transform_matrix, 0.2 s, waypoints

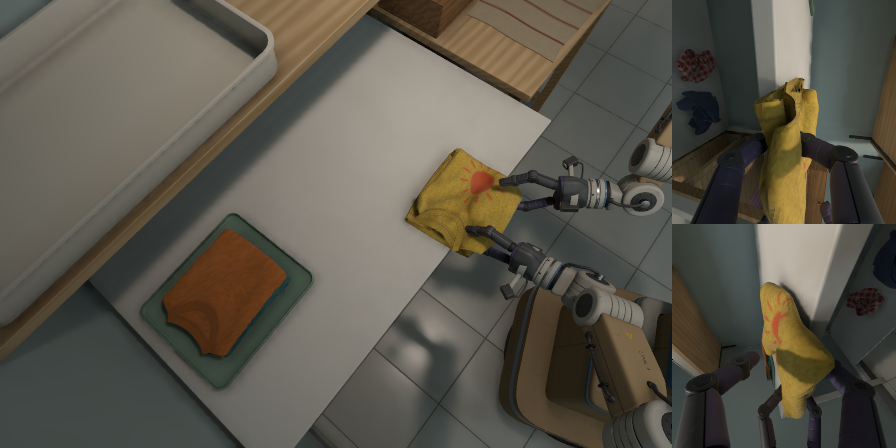R 562 -148 30, 95 18 -25, -27 7 -96, 56, tips 0 -37 146, 0 36 146. L 603 -44 10, 91 -31 -28, 27 -7 96, 1, tips 0 10 143, 0 -7 142. Base. Camera 722 304 826, 18 -31 -93, -93 -36 -6
right matrix: 0.155 -0.269 0.951 0.562 -0.981 0.074 0.181 -0.148 -0.119 -0.960 -0.253 0.030; gripper: 0.056; thumb: 0.000 -0.037 0.146; index: 0.000 0.036 0.146
left matrix: 0.320 0.267 0.909 0.603 0.947 -0.073 -0.312 -0.044 -0.017 0.961 -0.276 0.010; gripper: 0.001; thumb: 0.000 0.010 0.143; index: 0.000 -0.007 0.142
base: 0.000 0.000 0.000

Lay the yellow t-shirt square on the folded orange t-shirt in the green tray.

right matrix: 0.156 -0.263 0.952 0.562 -0.980 0.080 0.182 -0.148 -0.124 -0.961 -0.246 0.029; gripper: 0.054; thumb: 0.000 -0.034 0.146; index: 0.000 0.032 0.146
left matrix: 0.320 0.267 0.909 0.603 0.947 -0.072 -0.312 -0.044 -0.018 0.961 -0.276 0.010; gripper: 0.000; thumb: 0.000 -0.017 0.127; index: 0.000 0.030 0.115
